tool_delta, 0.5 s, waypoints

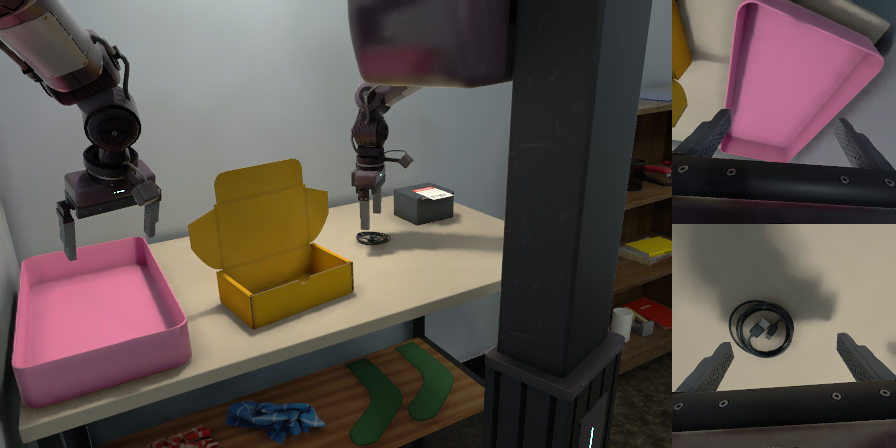R 67 426 1248, -1 100 1, -30 1 -95, 110. L -353 279 764, -29 91 31, -73 0 -69, 110. Base. Camera 500, -2 33 94, 100 5 0

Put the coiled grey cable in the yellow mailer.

R497469506499502494500 L500500500 B500500500
